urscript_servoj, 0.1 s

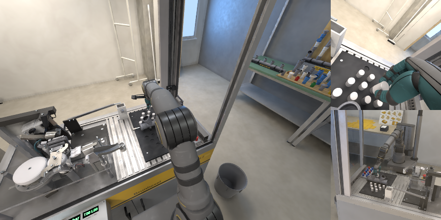R joints -6 26 -14 83 0 37 20, 610 -49 128, 1 9 -100, 92 -39 -3, 15, tips 13 26 104, 17 52 106, 3 53 105. Torso joints 496. Base. Camera 16 123 619, 69 -33 -65, -43 -90 0
servoj([-0.1035, 0.4469, -0.2485, 1.4516, -0.0050, 0.6397, 0.3452])
rq_move(209)
set_thumb([0.013, 0.026, 0.104])
set_index([0.017, 0.052, 0.106])
set_middle([0.003, 0.053, 0.105])
set_torso([0.496])
set_base([0.000, 0.000, 0.0000])

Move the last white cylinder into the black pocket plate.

servoj([0.0547, 0.6902, -0.1043, 1.1405, 0.1342, 0.6787, 0.1017])
rq_move(254)
set_thumb([0.014, 0.031, 0.103])
set_index([0.017, 0.047, 0.104])
set_base([0.000, 0.000, -0.0001])
